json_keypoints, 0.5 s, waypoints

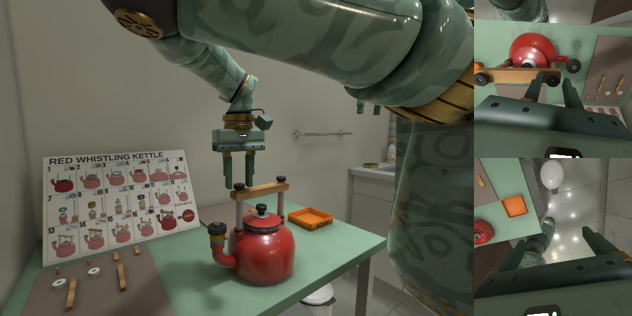R 381 -297 410, 3 0 -100, -1 -100 0, 110. L 357 307 224, -1 0 -100, 18 98 0, 39. Base. Camera -42 570 345, 83 -54 -13, -54 -84 0
{"right": {"points": [377.9, -297.1, 530.3, 381.6, -231.5, 410.7, 380.6, -361.5, 410.0]}, "left": {"points": [359.2, 307.4, 344.2, 362.8, 336.1, 224.1, 352.0, 278.2, 224.4]}, "base": [0.0, 0.0, 0.000]}

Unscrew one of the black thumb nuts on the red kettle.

{"right": {"points": [377.9, -297.2, 529.5, 381.5, -231.5, 409.9, 380.6, -361.5, 409.2]}, "left": {"points": [358.9, 307.4, 340.2, 359.2, 317.0, 220.2, 355.6, 297.2, 220.3]}, "base": [0.2, -0.4, 0.000]}
